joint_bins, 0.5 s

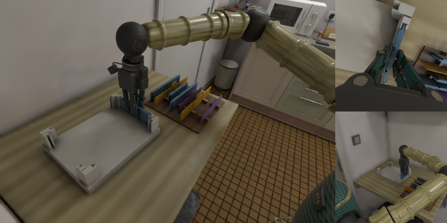R joints 105 27 81 95 -77 -87 70, 761 -8 74, 0 -1 -100, -7 -100 1, 20. Torso joints 513. Camera 427 373 471, 36 -69 -63, -84 -53 10

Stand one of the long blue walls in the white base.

138 134 131 126 137 119 148 46 127
